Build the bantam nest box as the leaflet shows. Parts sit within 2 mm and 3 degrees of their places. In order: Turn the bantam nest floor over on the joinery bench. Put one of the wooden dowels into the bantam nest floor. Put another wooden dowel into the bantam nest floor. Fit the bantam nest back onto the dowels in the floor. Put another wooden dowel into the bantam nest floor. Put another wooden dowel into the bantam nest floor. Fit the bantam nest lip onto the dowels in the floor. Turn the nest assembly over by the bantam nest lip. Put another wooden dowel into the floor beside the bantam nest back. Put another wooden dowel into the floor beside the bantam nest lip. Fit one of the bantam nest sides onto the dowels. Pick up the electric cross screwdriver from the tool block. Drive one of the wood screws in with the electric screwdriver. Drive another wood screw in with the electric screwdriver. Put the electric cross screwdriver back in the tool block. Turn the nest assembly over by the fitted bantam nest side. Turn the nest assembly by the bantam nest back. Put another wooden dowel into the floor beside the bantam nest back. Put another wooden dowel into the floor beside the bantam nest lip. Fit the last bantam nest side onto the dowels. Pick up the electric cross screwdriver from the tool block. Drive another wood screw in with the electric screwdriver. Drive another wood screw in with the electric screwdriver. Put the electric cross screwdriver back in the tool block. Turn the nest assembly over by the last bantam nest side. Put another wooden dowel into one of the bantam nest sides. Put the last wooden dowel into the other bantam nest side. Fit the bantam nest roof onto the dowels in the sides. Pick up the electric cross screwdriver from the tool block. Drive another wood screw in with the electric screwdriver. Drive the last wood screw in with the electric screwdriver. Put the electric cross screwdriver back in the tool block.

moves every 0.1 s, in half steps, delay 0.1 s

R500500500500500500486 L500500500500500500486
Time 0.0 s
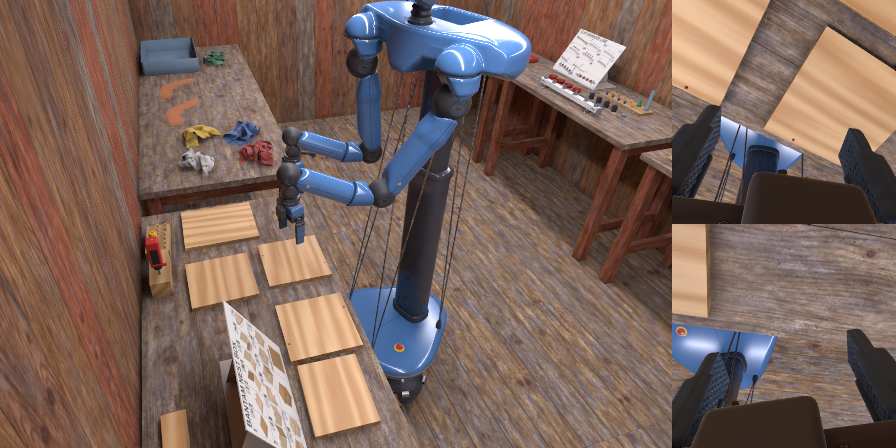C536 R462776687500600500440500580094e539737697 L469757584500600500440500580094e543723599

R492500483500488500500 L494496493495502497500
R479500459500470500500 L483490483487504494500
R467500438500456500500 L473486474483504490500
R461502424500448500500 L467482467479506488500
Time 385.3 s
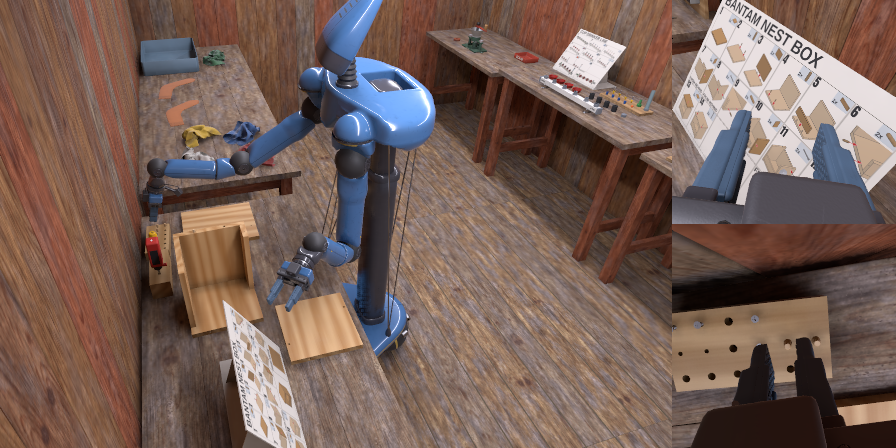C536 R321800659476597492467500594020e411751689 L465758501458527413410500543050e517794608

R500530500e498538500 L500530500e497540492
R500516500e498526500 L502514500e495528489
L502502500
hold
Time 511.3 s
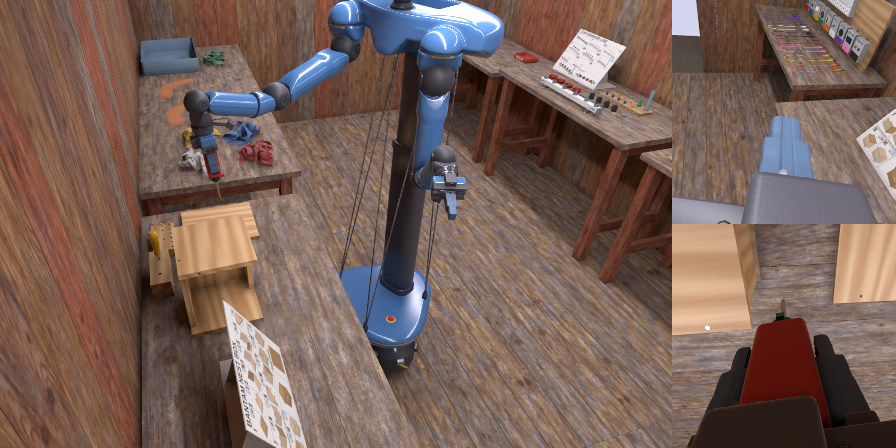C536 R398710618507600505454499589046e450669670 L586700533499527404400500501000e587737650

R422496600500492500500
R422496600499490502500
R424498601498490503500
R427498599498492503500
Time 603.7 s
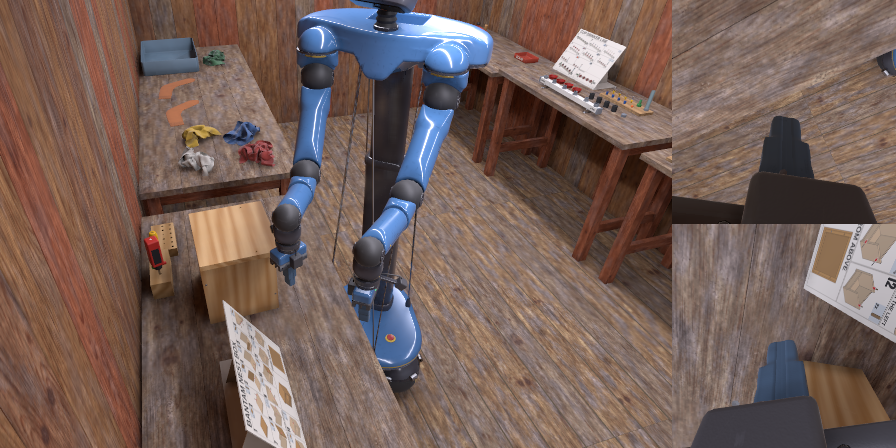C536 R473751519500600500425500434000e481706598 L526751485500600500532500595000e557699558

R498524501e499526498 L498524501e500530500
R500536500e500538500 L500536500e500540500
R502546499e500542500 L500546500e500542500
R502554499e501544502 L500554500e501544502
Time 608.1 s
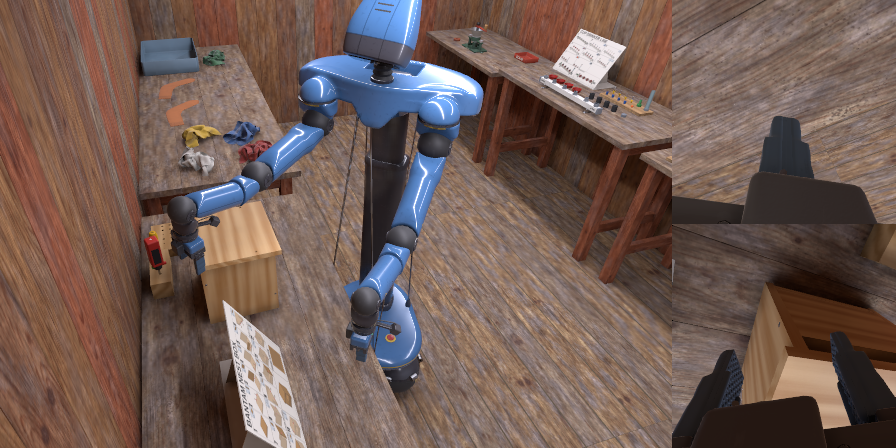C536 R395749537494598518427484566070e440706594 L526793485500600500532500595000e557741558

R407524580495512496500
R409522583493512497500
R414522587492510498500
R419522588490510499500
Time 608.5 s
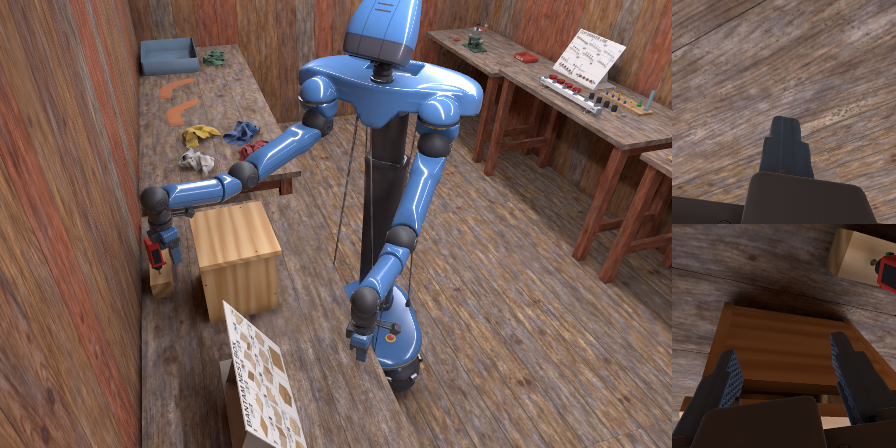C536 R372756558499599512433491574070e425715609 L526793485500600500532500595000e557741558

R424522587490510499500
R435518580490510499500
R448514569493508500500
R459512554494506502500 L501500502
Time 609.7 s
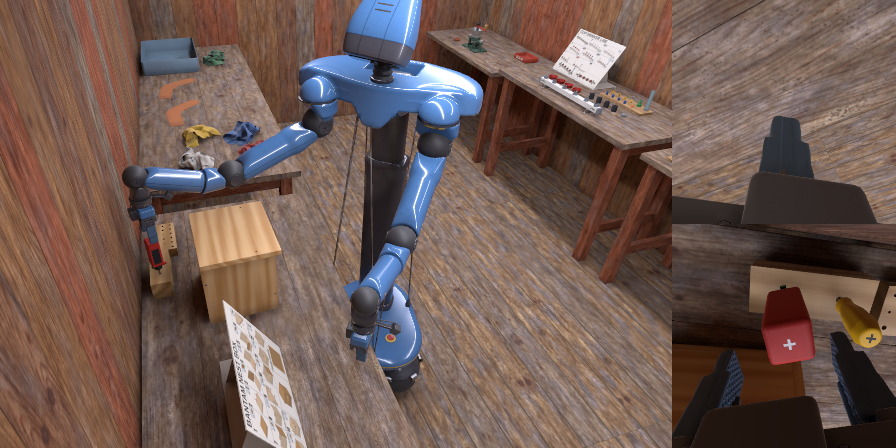C536 R348763586500600500441500581070e414724626 L526793485500600500532500595000e557741558

R497524502
R496548505
R498562504
R498564501
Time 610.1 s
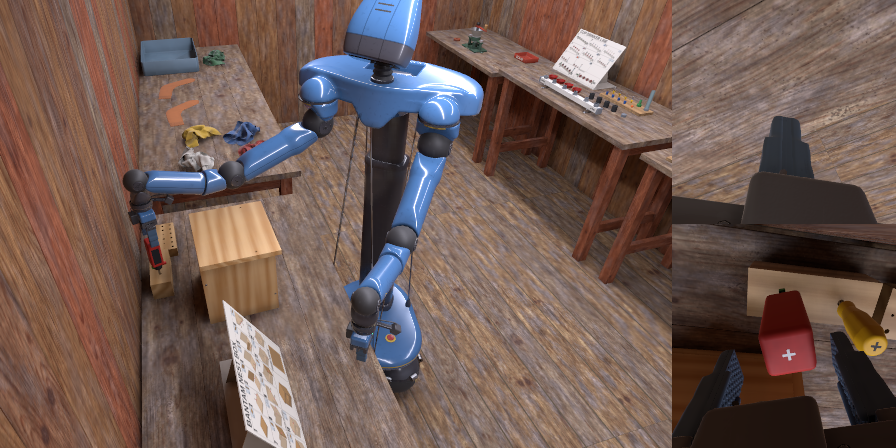C536 R348768587500600500441500581070e415725627 L526793485500600500532500595000e557741558

R500562500
R501556502
R500546500
R500534500
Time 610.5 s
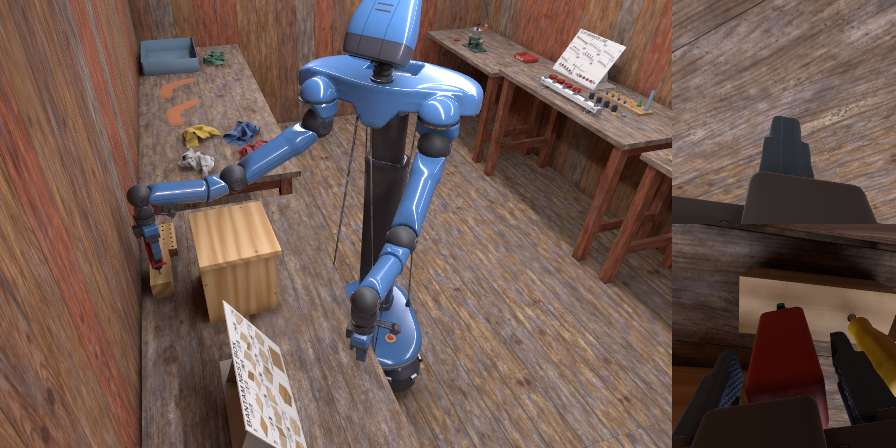C536 R347783587500600500441500581070e416729628 L526793485500600500532500595000e557741558

R500518500
hold
hold
R501498502500500500460
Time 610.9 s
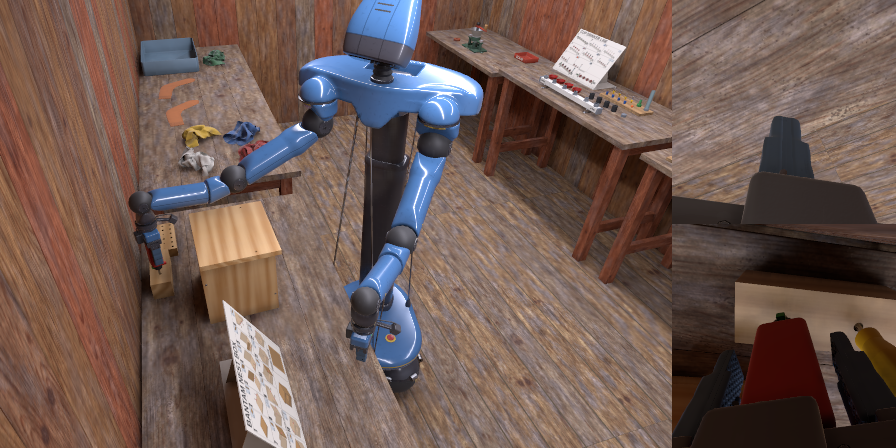C536 R347787587500600500441500581070e416729628 L526793485500600500532500595000e557741558

R501498502500500500460
R500500500500500500460
R500500500
R500498500500500500460
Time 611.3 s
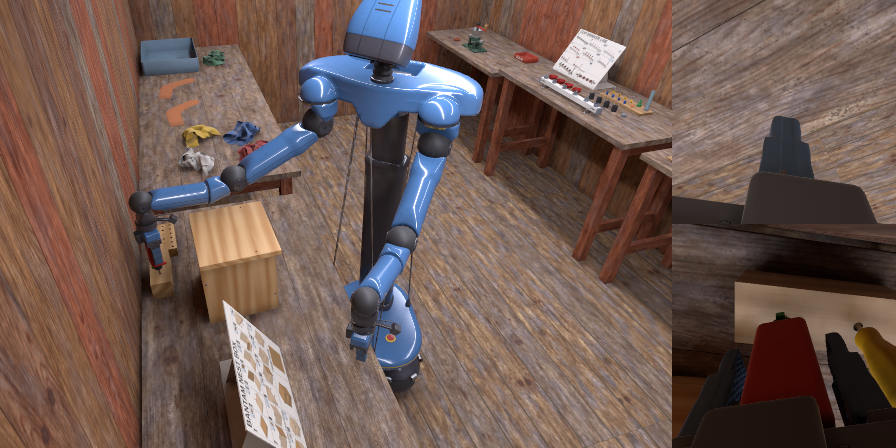C536 R347787587500600500441500581056e416730628 L526793485500600500532500595000e557741558

R500498500500500500460
R501498502500500500490
R501498502500500500490
R500498500500500500490
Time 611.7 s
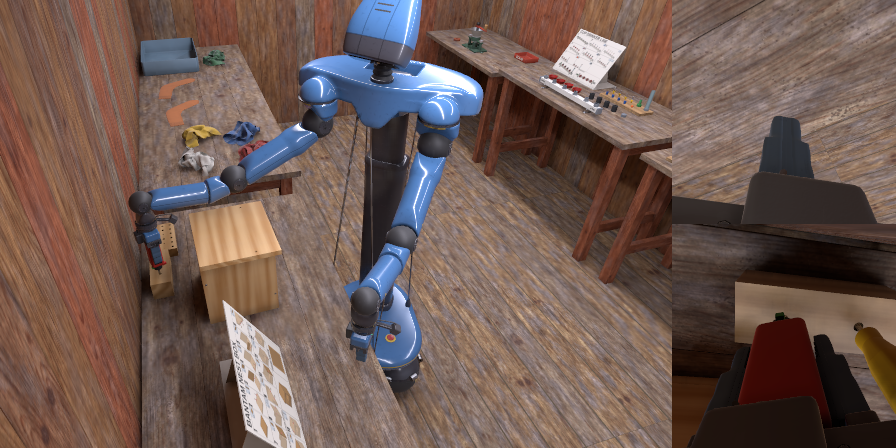C536 R347787587500600500441500581046e416730628 L526793485500600500532500595000e557741558

hold
hold
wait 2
R501474502
R501448502
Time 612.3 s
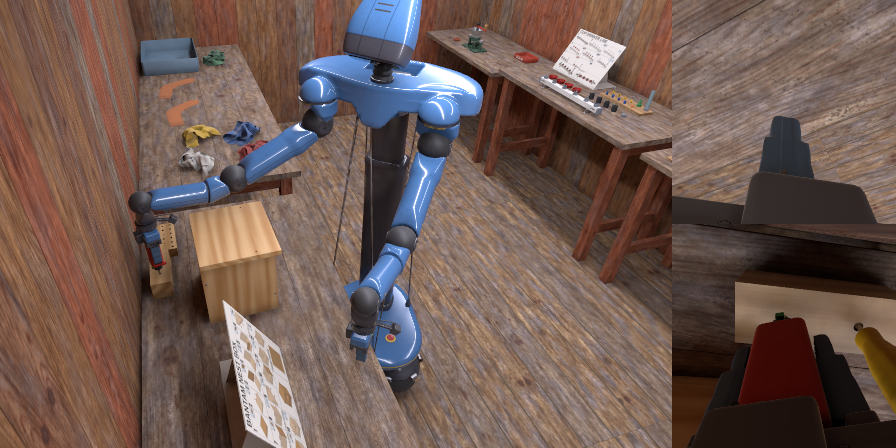C536 R348786587501600500441500581046e416729628 L526793485500600500532500595000e557741558

R500430500
R500422500
R501424502498498501500
R498434504497496502500
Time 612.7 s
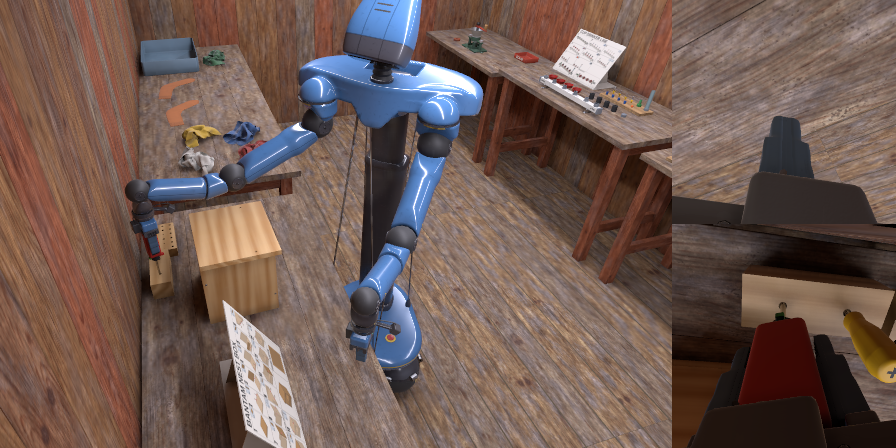C536 R347771587500600500441500581046e415726627 L526793485500600500532500595000e557741558

R484444516488488508500
R472446531478480514500
R465444548471474517500
R461434560466470518500
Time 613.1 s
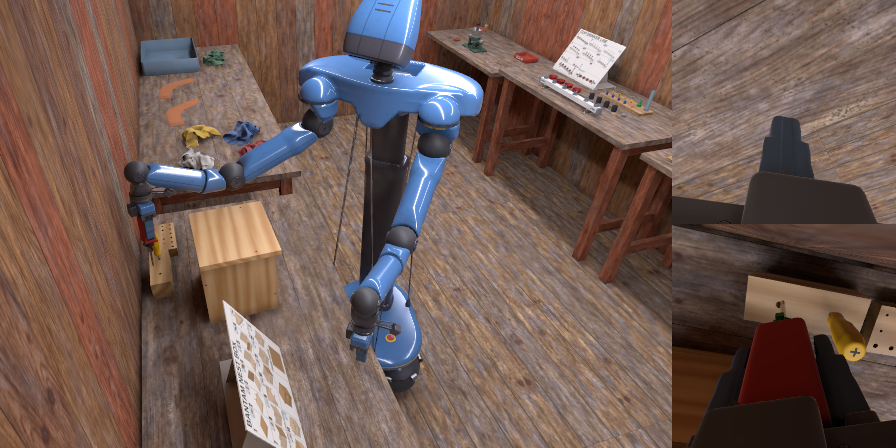C536 R343759591493599487432504573046e413731634 L526793485500600500532500595000e557741558

R466428568468470517500
R471430575470472516500
R475452577482484512500
R475478582494498509500
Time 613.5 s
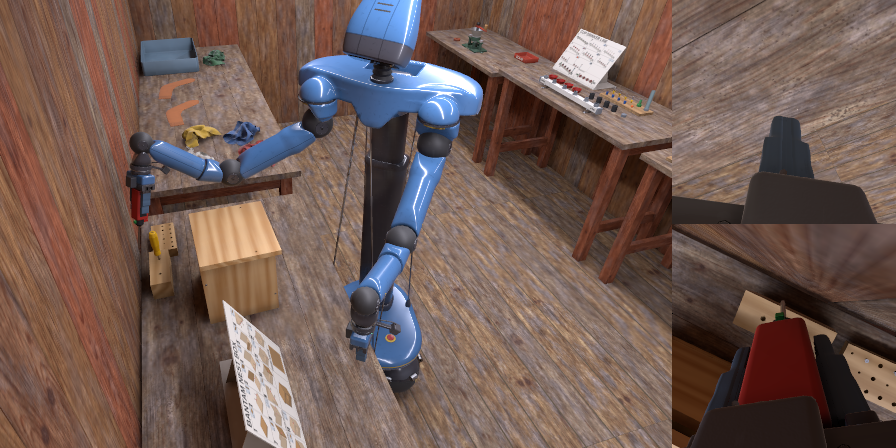C536 R336746604487592464418510556046e409733646 L526793485500600500532500595000e557741558

R474512583508514502500
R471538582519528492500
R476558569523540484500
R484568552525548481500
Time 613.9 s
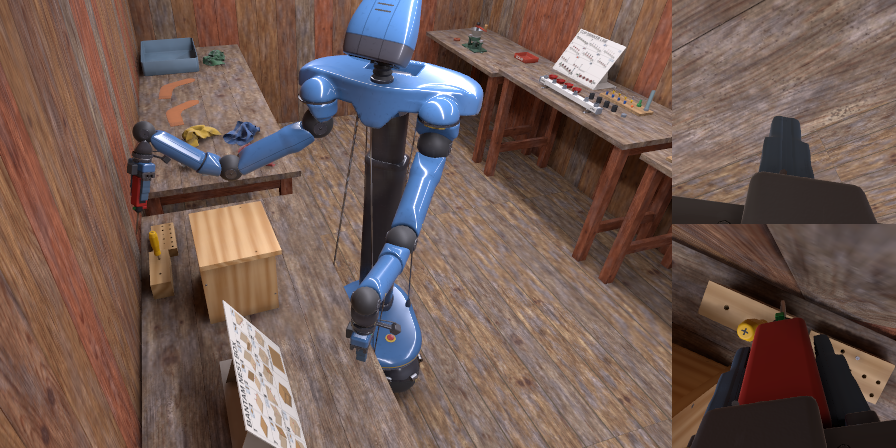C536 R329749625484595472426507567046e407733655 L526793485500600500532500595000e557741558

R492570542526550478500
R498566537525548476500
R502552532520542479500
R503536527516532484500
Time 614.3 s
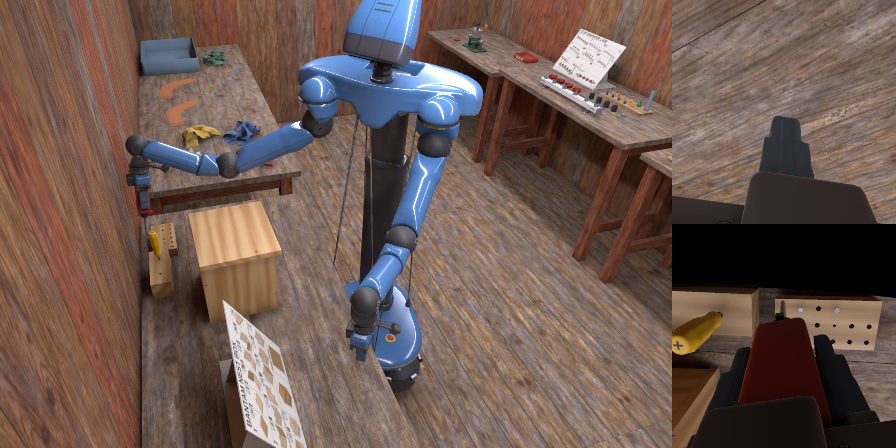C536 R327765634495600494456503590046e405728653 L526793485500600500532500595000e557741558

R504516517509516492500
hold
hold
R502496499
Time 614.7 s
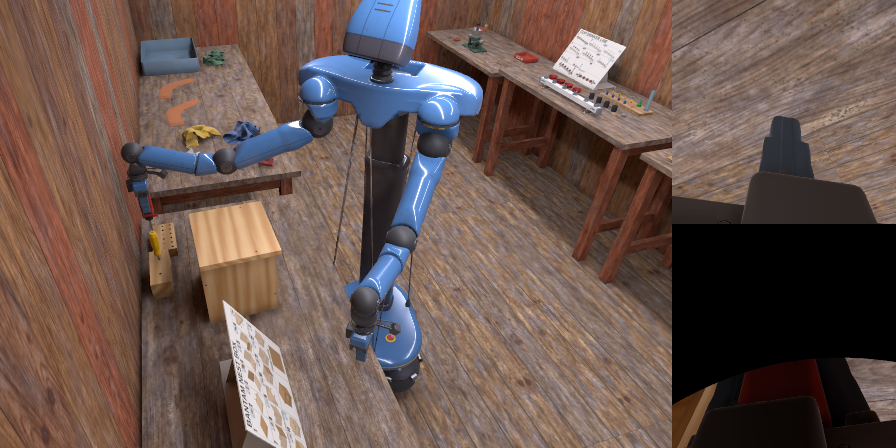C536 R328769637500600500465500594046e405726653 L526793485500600500532500595000e557741558

hold
hold
R501512502500502500500
R503524501
R503524501
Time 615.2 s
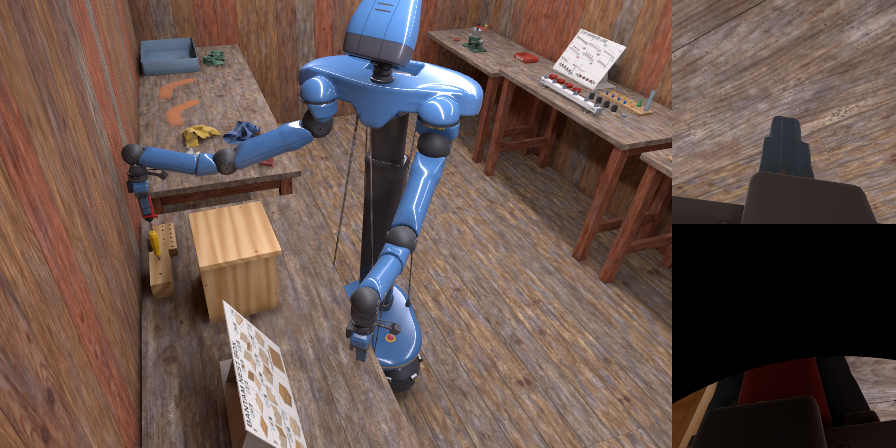C536 R328771637500600500466500594046e405726653 L526793485500600500532500595000e557741558

R502516499
R500510500
R501508502
R501514502
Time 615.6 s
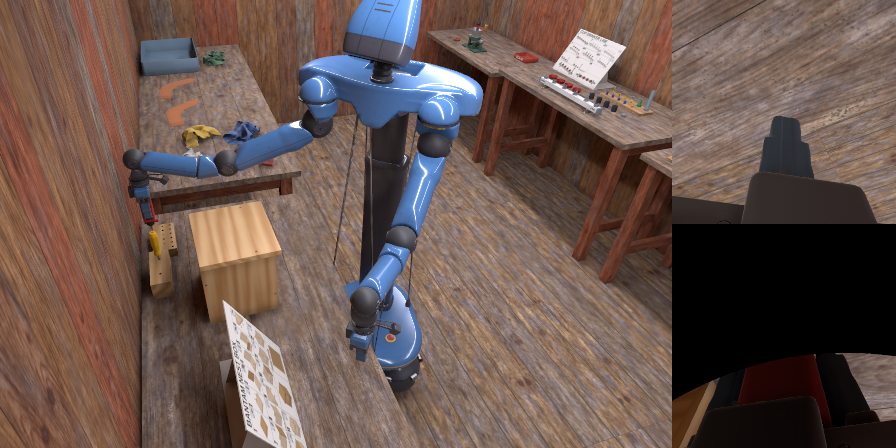C536 R328776637500600500466500594046e405728653 L526793485500600500532500595000e557741558

R503520501
R503518501
hold
hold
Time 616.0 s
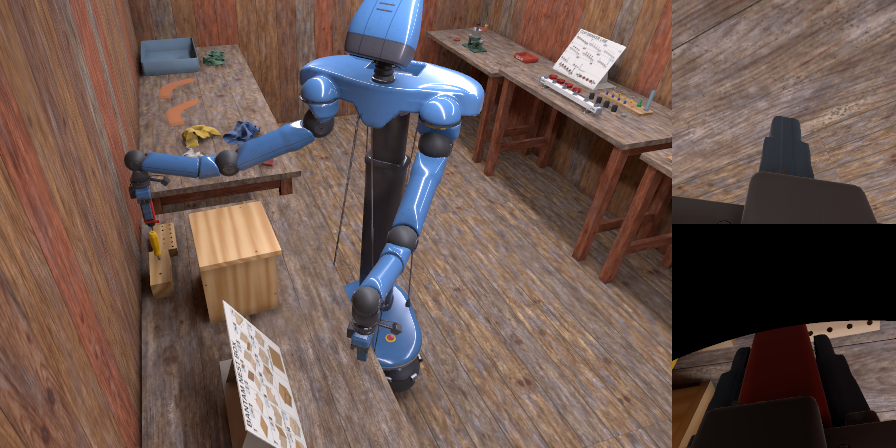C536 R328777637499600500466499594046e406729653 L526793485500600500532500595000e557741559

hold
hold
hold
hold
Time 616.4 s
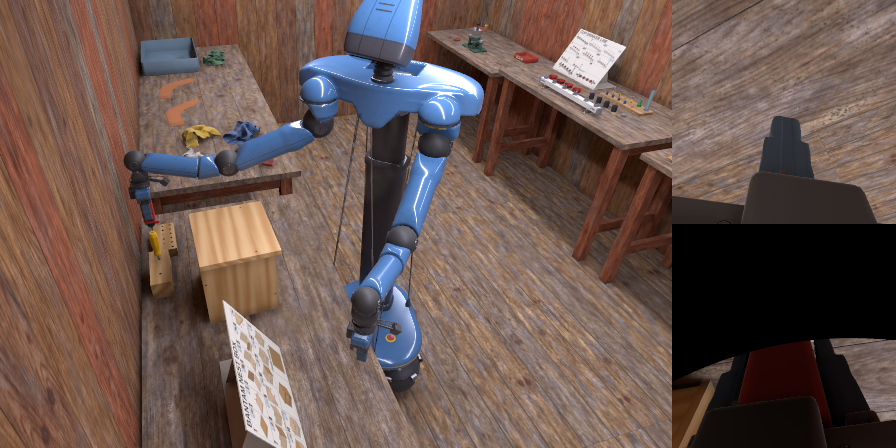C536 R328777637499600500466499594046e406728653 L526793485500600500532500595000e557741558

R500510500
R500498500
R500480500
R500464500
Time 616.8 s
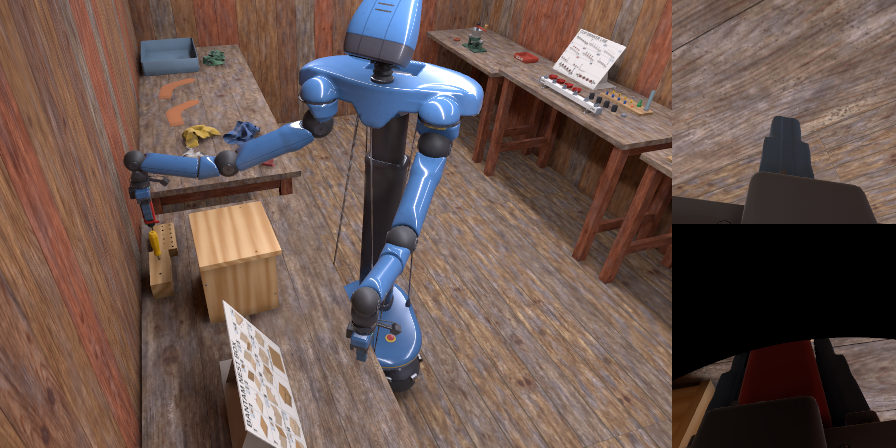C536 R328776637500600500466500594046e406728653 L526793485500600500532500595000e557741558

R501452502
R503450501
R503452501
R502458499
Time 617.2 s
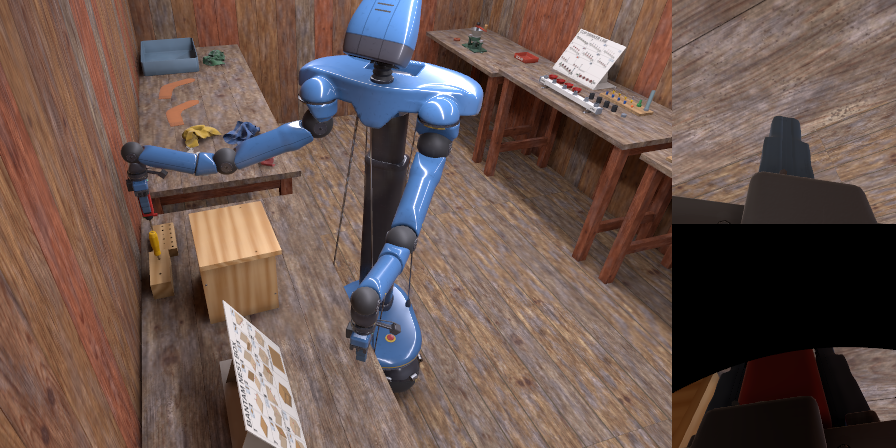C536 R328766637500600500466500594046e404725653 L526793485500600500532500595000e557741558

R500466500
R500480500
R501490502
hold
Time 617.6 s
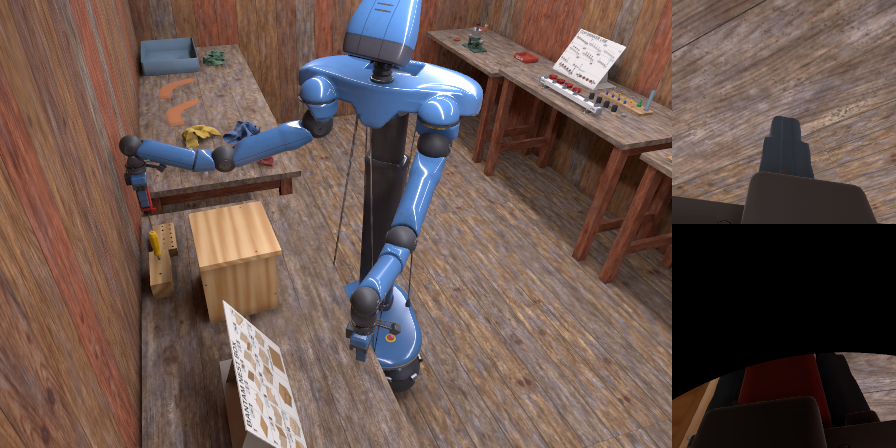C536 R328762637500600500466500594046e404723653 L526793485500600500532500595000e557741558

hold
hold
B496504495
B489511486
B480519477
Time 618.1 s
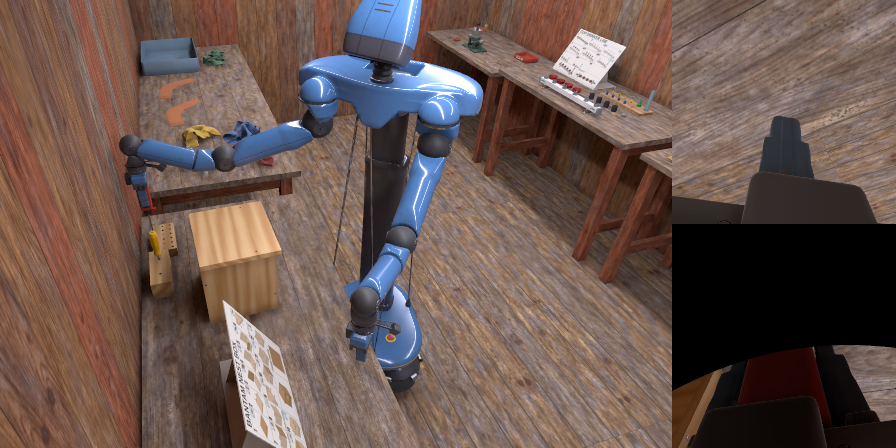C536 R328762639500600501467499594046e406723657 L525793486501600500533500594000e558741559

B473526469
B467533462
B463538456
B461541453
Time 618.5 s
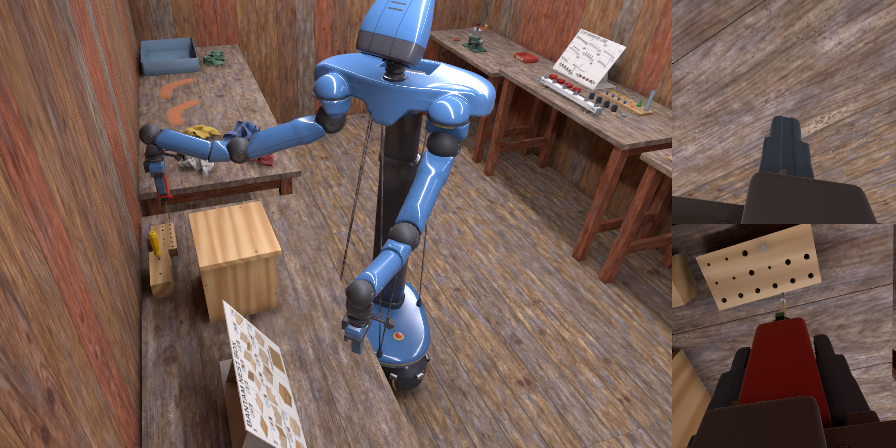C536 R340762664500600500476500597046e418723673 L523793494500600500541500591000e561741564

B460543450
B459544449
B460543451
B462540454
